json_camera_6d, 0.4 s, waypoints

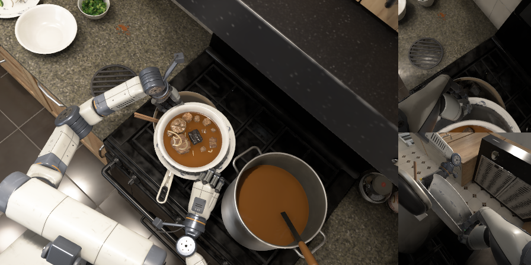R 29 129 1151, 34 -50 80, 11 -82 -56, 2, tips 15 40 125, 21 56 126, 4 57 125, -13 52 122, -28 55 109. L -54 -83 1220, 58 54 61, 48 37 -79, 4, tips 15 -34 125, 21 -53 126, 4 -51 126, -13 -52 122, -28 -55 109. Camera 1300, 14 -35 -93
{"right": {"position": [0.029, 0.129, 1.151], "rotation": [-0.934, -0.278, 0.224, 0.109, -0.819, -0.563], "gripper": 0.002, "thumb": [0.015, 0.040, 0.125], "index": [0.021, 0.056, 0.126], "middle": [0.004, 0.057, 0.125], "ring": [-0.013, 0.052, 0.122], "little": [-0.028, 0.055, 0.109]}, "left": {"position": [-0.054, -0.083, 1.220], "rotation": [0.654, -0.756, 0.045, 0.481, 0.369, -0.795], "gripper": 0.004, "thumb": [0.015, -0.034, 0.125], "index": [0.021, -0.053, 0.126], "middle": [0.004, -0.051, 0.126], "ring": [-0.013, -0.052, 0.122], "little": [-0.028, -0.055, 0.109]}}

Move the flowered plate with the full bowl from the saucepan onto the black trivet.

{"right": {"position": [0.031, 0.125, 1.139], "rotation": [-0.937, -0.282, 0.207, 0.123, -0.821, -0.558], "gripper": 0.000, "thumb": [0.019, 0.074, 0.106], "index": [0.019, 0.037, 0.118], "middle": [0.005, 0.046, 0.121], "ring": [-0.013, 0.049, 0.122], "little": [-0.028, 0.051, 0.109]}, "left": {"position": [-0.051, -0.088, 1.208], "rotation": [0.648, -0.761, 0.004, 0.451, 0.380, -0.808], "gripper": 0.000, "thumb": [0.019, -0.072, 0.106], "index": [0.019, -0.033, 0.114], "middle": [0.005, -0.043, 0.119], "ring": [-0.011, -0.042, 0.118], "little": [-0.027, -0.049, 0.108]}}
